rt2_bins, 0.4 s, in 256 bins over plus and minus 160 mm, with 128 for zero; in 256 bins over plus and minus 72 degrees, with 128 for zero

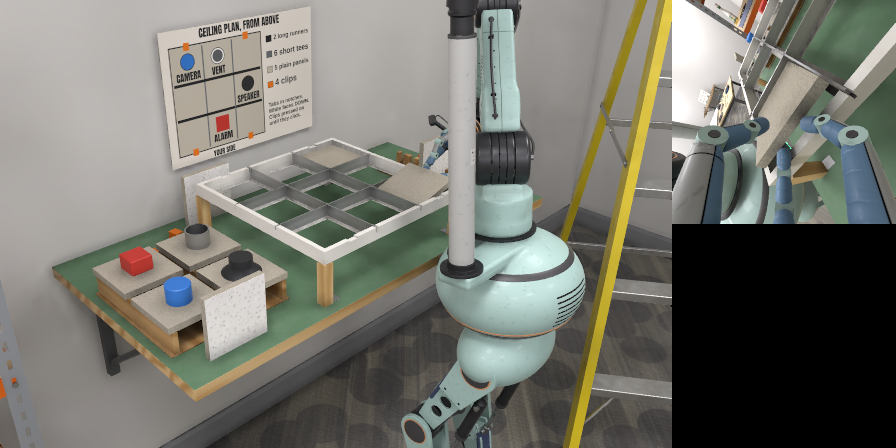R 242 -102 162, -1 89 -46, 2 -46 -89, 41, tips 0 -28 146, 25 15 146, -25 14 146. Base. Camera -790 1264 891, 63 -62 -47, -70 -72 0

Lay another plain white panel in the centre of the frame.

0 128 122 132 123 128 128 183 128 128 128 127 127 127 128 128 128 128 128 128
